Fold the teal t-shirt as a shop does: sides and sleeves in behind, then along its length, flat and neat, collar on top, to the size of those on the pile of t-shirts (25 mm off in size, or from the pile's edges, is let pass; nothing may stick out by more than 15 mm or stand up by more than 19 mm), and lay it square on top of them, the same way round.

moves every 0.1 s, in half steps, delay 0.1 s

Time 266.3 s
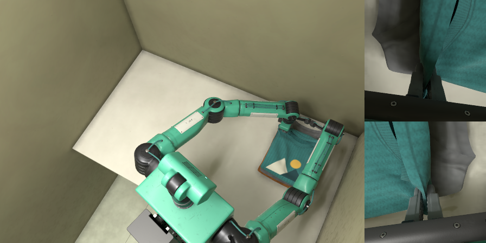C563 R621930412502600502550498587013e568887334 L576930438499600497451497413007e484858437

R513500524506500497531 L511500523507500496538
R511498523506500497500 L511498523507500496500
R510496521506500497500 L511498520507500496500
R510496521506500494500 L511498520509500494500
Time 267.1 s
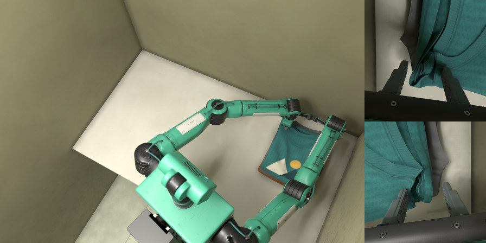C563 R626931422506599510549488586054e569880341 L581931448505599509451510414054e487857434

R503496511506500497500 L504496510507500496500
R501496507504500499500 L501498507506500497500
R500498503 L500498503
hold
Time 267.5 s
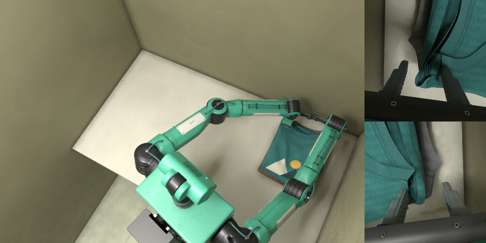C563 R628931425508599513549484586054e569879342 L583931450508599514451516414054e487856434

hold
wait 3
R496496496
hold
hold
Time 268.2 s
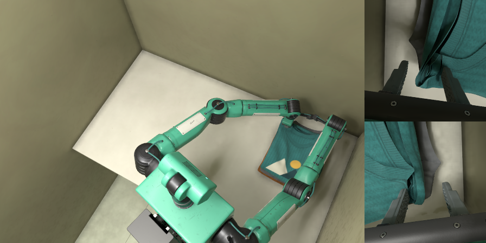C563 R628931425508599513549484586054e569879342 L583931451508599514451516414054e487856434

hold
R494498494503500497504 L494498494501500499503
R492498489504500496500 L493498490503500497500
R490500487503500497500 L493500493503500497500
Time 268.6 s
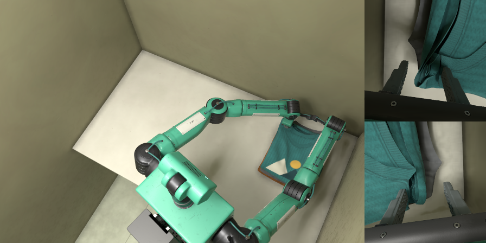C563 R627931424509598515549483585058e568881340 L583931450509599514451517414057e487856434

R493502490504500499500 L494502494504500499500
R494506494 L496506496504500499500
R496510496501500499500 L497508497
R496508499501500499500 L496508499501500499500
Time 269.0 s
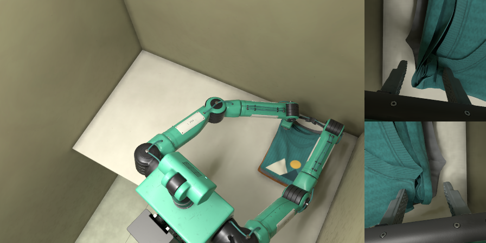C563 R626932422510598517549480585058e568886337 L582932449510598517451520415057e485857436

R496506499501500499500 L497506497
R500502503501500499500 L499504501501500499500
R504500507501500499500 L503502506503500497500
R506498511503500500500 L504502510
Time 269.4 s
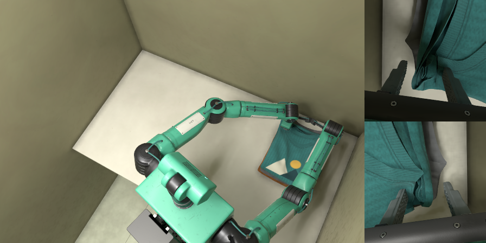C563 R627934423511598518549479585058e567887336 L582934449511598518452521415057e485858436

R507498516504500499500 L506502514
R508498517 L506502517504500499500
R506498514503500497500 L504500516506500497500
R504496513504500496500 L504498516506500497500
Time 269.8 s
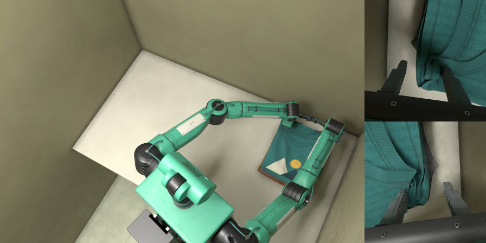C563 R629934426512597520548477584058e568883339 L584934452511597520452523415057e487858434

R506494511 L506500514506500497500
R504496507 L503500509
R500498503501500499500
hold
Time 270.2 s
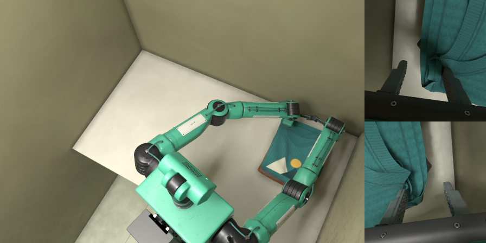C563 R630934428513597522548475584058e568881341 L585934454512597522452525416057e488858433

hold
hold
hold
hold
R499498499
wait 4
R500500500501500499482 L497502506503500497482
R503502503503500494500 L500504508504500496500
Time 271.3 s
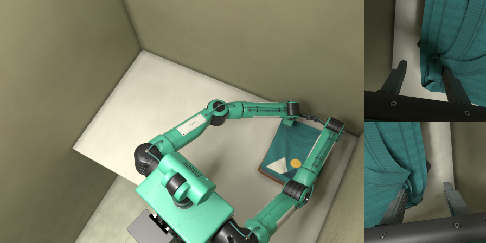C563 R630934428514597522548474584055e568881341 L585934454513597522452525416057e488858433

R506502506503500492500 L501504513507500496500
R508498509503500492500 L503500514507500496500
R508496511503500492500 L503500517507500496500
R510498513502500490500 L503500517507500496500
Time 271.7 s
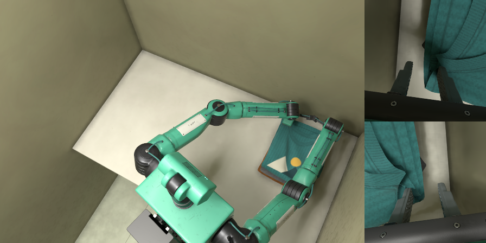C563 R632934430519595524546469583040e567882341 L586934456515596525453530417040e487858433

R510496513502500490500 L503500517507500496500
R510494513503500492500 L503498520507500496500
R508494509501500493500 L503496517506500497500
R507492507501498496500 L503496514506500497500
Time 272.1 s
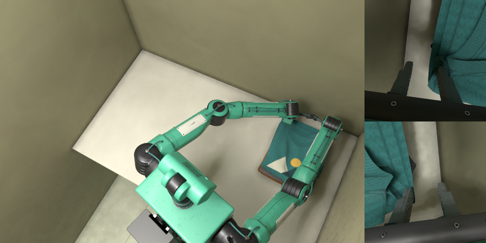C563 R635934433525593526544465583040e567879343 L587934459517594529453534418040e488858433

R503488506 L501490510
R497482503501500499500 L500484506
R494476500 L497478503
R494474497501500501500 L497474497
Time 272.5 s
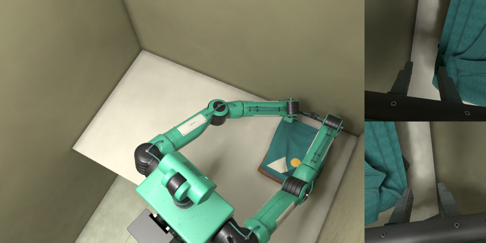C563 R636932435526593526543464583040e567878344 L588932461518593531454536419039e488857433

R490472493500500506500 L494470491499500501500e506482500
R483470489500500508500 L492470483497500503500
R475468480498500510500 L487466476494500503500
R471470473497500508500 L483470472493500504500
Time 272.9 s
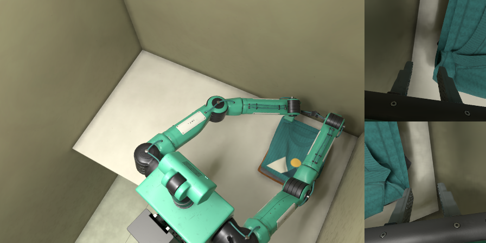C563 R633926433522594526545466583040e568878343 L587926459517594530453534419039e487853435

R480480480497500506500 L487480482
hold
hold
hold
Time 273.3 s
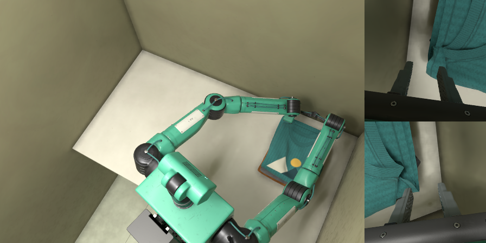C563 R631922430519595525546469583040e569881339 L586923456516595527453531418039e485851438

R487496484501500499520 L489494483500500500520
R478492466 L479490464501500499500
R469490452504500499500 L471490453503500497500
R467490446504500499500 L468490445503500497500
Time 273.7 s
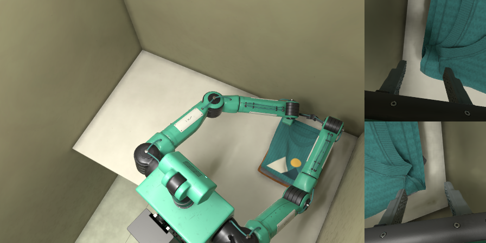C563 R628922425520595526546468583060e568886335 L583922451516595528453532418059e483851440

R464492440504500499500e486556449 L465490442504500499500e484490518
R462490436504500499500 L462490439506500497500
R460490433504500499500 L461488435
R460488430506500497500 L460486433503498497500
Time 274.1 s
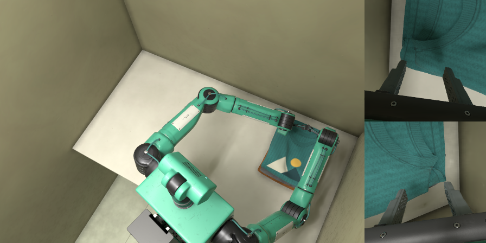C563 R620920412521593529545464581060e566899322 L576920438519593531454536419059e478849445

R460490433 L462488433506498497500
R461492435503498497500 L464490437504500499500e499494501
R465492439504498499500 L465490442504500499500
R467490443504500499500e482526456 L467490446
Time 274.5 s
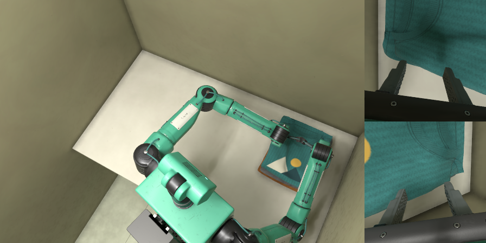C563 R611917397524591533544460580060e562909307 L568917424520592535455540420059e476848447

R471492453 L472492452501500499500
R475494463501500499500 L478492463501500499500
R486494477 L485496479
L493498493
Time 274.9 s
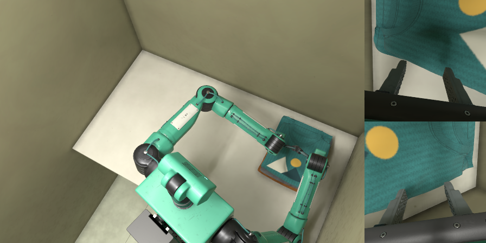C563 R606916388525590535543457579060e559914298 L562916414521591536456542421059e476847447

L497498500500500500500
hold
hold
R497498500
R489498486 L492498486
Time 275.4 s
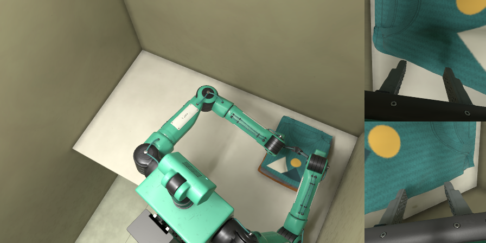C563 R606916387524590535544458579060e559914297 L562916414521591537455542421059e477847447

R475500460501500499500 L478500460501500499500
R465500442504500499500 L468500442504500499500e516500487
R462500439504500499500 L467498440506500497500
R465500442503500497500e471518447 L468498442
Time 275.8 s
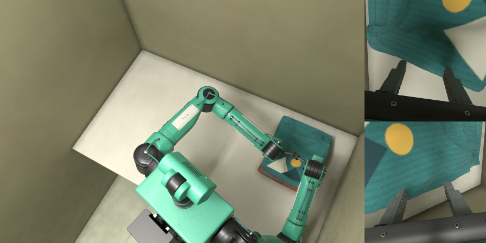C563 R601916380525590536543456579060e556917290 L558916406522590538456544422059e478848445

R469502449504500496500 L469502449504500499500
R468506450504500496500 L469506449506500497500
R469508449504500496500 L471506447506500497500
R472508452504500496500 L472508452506500497500
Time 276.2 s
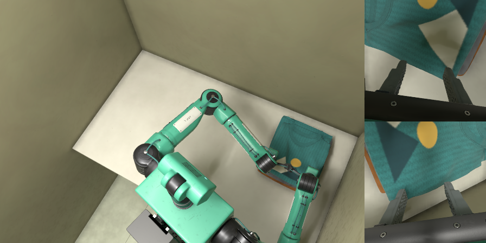C563 R594917368528588539542452577060e549921276 L552917394524588541457548423059e482849442

R472512457504500496500e467510449 L475512457506500497500
R478516466506500497500e465510456 L479516464504500496500
R483520474504498499500e468506462 L483518472504500496500
R489516483 L489516483
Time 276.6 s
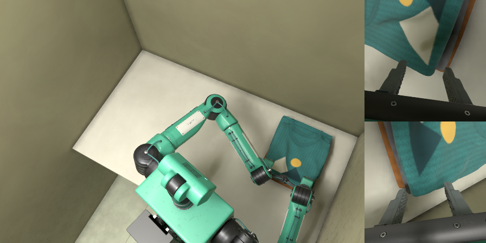C563 R589920358530585543540448575060e542923264 L547920384526586545458552426059e485853437

R493506493501500499500
R497500500
hold
hold
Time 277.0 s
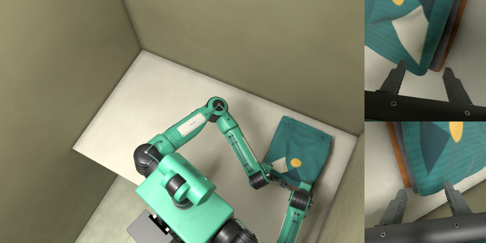C563 R587922356531584544540447575060e538923260 L546922382527585546458553426059e486854435

hold
hold
hold
R496496501
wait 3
R499510501506500497484 L500508503506500497484
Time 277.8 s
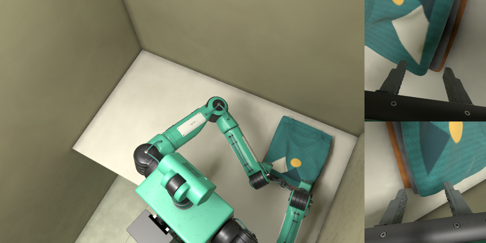C563 R587922356531584544540447575060e538923260 L546922382527585546458553426059e486854435

R500520503510500493500 L501520507511500494500
R501522504511500492500 L503522509513500493500
R503520506511500494500 L504522510511500492500
R503522509511500494500 L504524513510500493500
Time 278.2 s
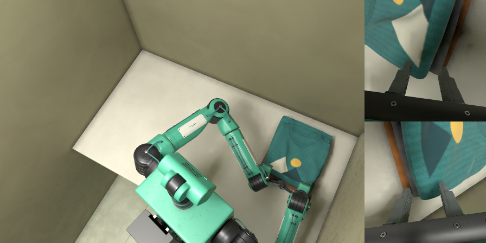C563 R588925357534581549537441572044e534924257 L547925384529581551460559430043e488856434

R504522513509500494500 L506524514509500494500
R506520517509500494500 L507520516507500496500
R506518517507500496500 L508518517507500496500
R507514516506500497500 L508514517506500497500e503500497
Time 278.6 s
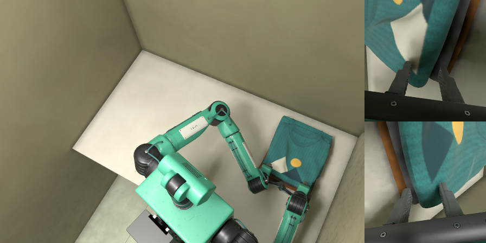C563 R589931360536575555535435567044e530924255 L549931387532576557463565434043e488858432

R508510517504500496500 L506510517503500497500e503498497
R506506514503498497500 L506508517503500497500
R503504511 L506508514
R501502507 L503508511500500500500
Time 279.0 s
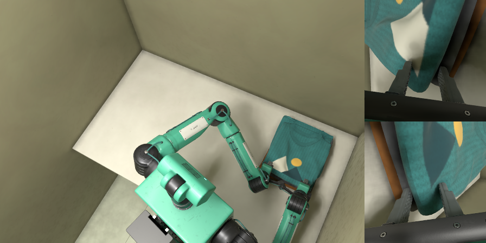C563 R591933363538573557533432565044e529925256 L550933390534573559464568437043e489858432

L500508506
hold
L499506504
hold
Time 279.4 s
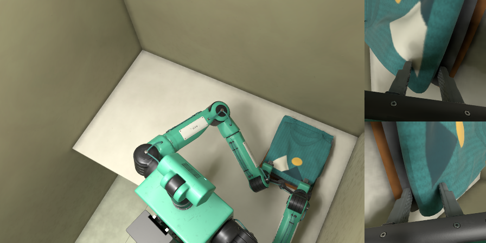C563 R591934364537573557533432566044e530925256 L551933391534573559464568436043e488858432

hold
hold
hold
hold
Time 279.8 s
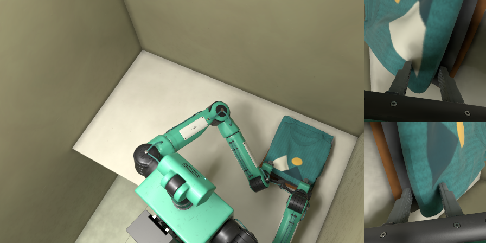C563 R592934364537573557533432565044e530925257 L551933391534573559464568436043e488858432

R500500503500500500482 L499502504500500500483
R501500504 L500502506
R503502506 L500502508
R503502509 L500500506501500499497
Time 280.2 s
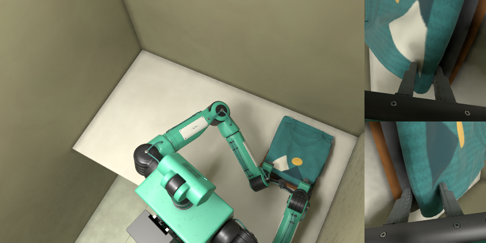C563 R592934364537573557533432566044e530925257 L551934391534573559464568436026e488858432

L500500503
hold
R497498500500502500497
Re493504507 L497498500
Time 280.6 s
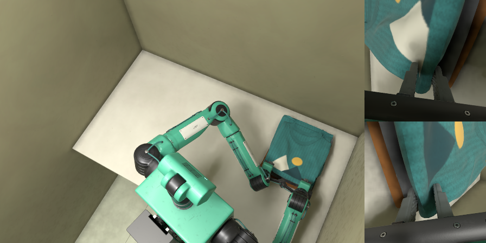C563 R592934365537573557533432565024e530925258 L552934392534573560464569437023e488858432

hold
L497498500500500500503
hold
hold
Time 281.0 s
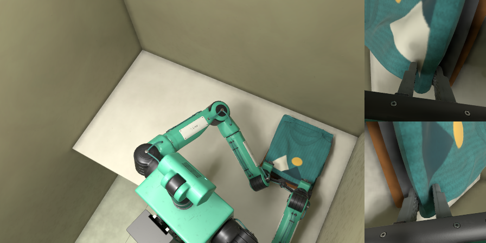C563 R592934365538573557533432565023e529926258 L552934392534573560464569437026e488858432

R499500501500500500503 L499498501500500500497
R499500501500500500490 L499498501499500499490
R499502501500500500490 L499500501499500499490
R500504503500500500490 L500502503500500500492
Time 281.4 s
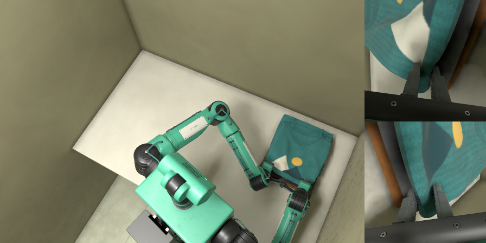C563 R592934365537573557533432565016e529926259 L552934392534573559464568436015e488858432

R500500503501500499493 L500502503500500500492
R500500503501500499492 L499502501500500500495
R499502501500500500492
R499502501497500500495
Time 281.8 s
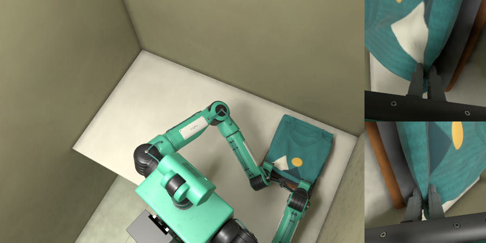C563 R593935366538572558533431565010e529926259 L552934393534573559464569437007e488858432

R500500500499500499495
R499502499
R497504500499500501500
hold
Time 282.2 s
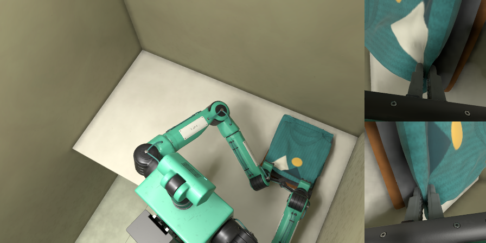C563 R593934366538572558533431565008e529926259 L552935393534573559464569437007e488858432

hold
hold
R497496497 L497496500
R496490496 L496490499
R496490496 L496490496
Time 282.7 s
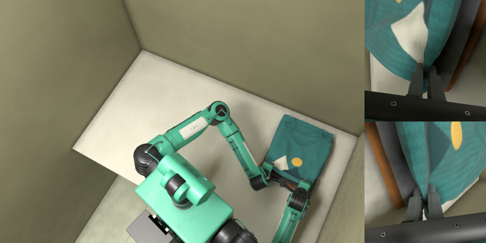C563 R593934366538572558533431565008e530926259 L552934393534573559464569437007e488858432

R496492493 L493492493
R493494490 L490494490
R492496489 L490496487
R492496489 L489496483
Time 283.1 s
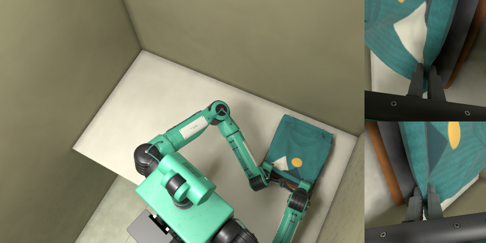C563 R592933365538573557533432565008e530925258 L551933391534573559464568437007e488858432

R490498487 L487496482
R490498484 L486498483
R490498484e489500489 L486498483
R490498484 L487498482
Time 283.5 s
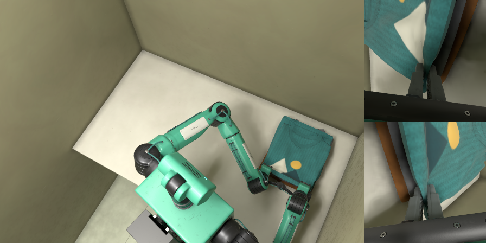C563 R591932362538573557533432565008e529925254 L549932388534573559464568437007e489859431

R490500487 L487500484
R492500486 L489500486
R492500486 L489500486
R493500487 L489500486e506502492
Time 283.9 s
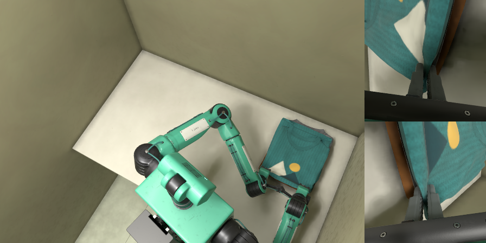C563 R589933359538573557533432565008e526924252 L547933384534573559464568437007e489860429

R492500489 L489500489e507500490
R493500493 L493500493
hold
hold
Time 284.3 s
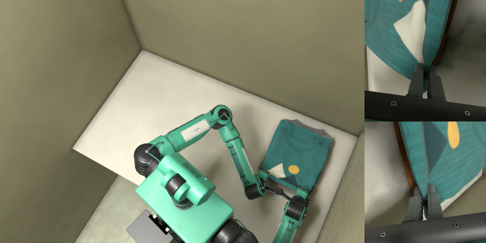C563 R588933356538573557533432565008e525924249 L545933382534573559464568437007e490860428

hold
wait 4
R497498500500500500528 L496498499500500500529
hold
R497498497
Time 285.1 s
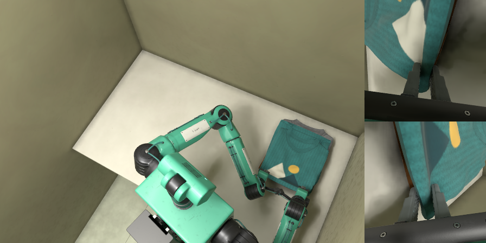C563 R588933356538573557533432565032e525924249 L545933381534573559464568437027e490860428

hold
L497498497
R494492494 L493492493
R490486487 L490486487
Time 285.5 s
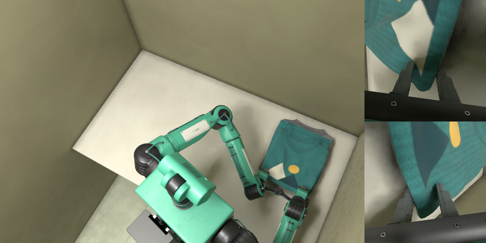C563 R588933356538573557533432565036e525924249 L545933381534573559464568437036e491860428

R487482482 L489484483
R487480482 L489482483497500500500
R489480486 L490478487496500501500
R490482487e497498494 L493472493494500503500
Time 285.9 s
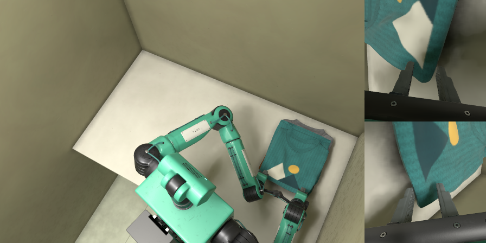C563 R586929352538573557533432565036e524923245 L543929377534574558464567436036e491860427

R490486487e494500494 L499464501491500503500
R490488490 L506456511489500503500
R492492494 L513456521487500504500
R492494497 L521462530486500503500
